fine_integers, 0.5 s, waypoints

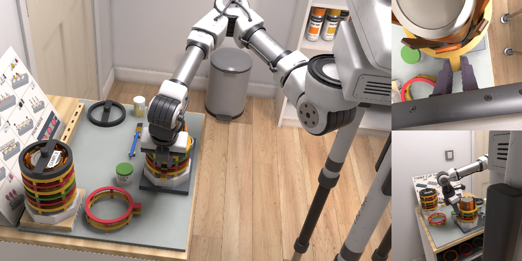R 605 3 141, 0 -29 -96, -100 0 0, 15. Base. Camera 512 894 1005, 2 -77 -64, -99 -9 8
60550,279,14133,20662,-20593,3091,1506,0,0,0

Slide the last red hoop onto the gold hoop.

60526,505,14423,20672,-20608,3047,2606,2,-29,-1
